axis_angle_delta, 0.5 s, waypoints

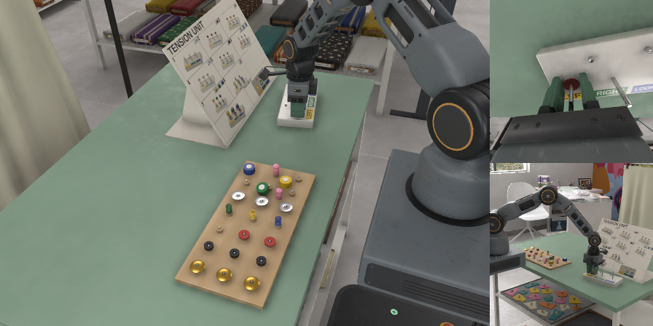R 456 -341 38, 0 0 -100, 21 -98 -1, 28. Base. Camera 153 664 701, 33 -70 -63, -92 -40 -4

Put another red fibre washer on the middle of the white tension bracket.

position: 0.0 0.4 4.1; rotation: -0.93 -0.02 -0.37 0.1; gripper: 3.2
base: 0.0 0.0 0.0
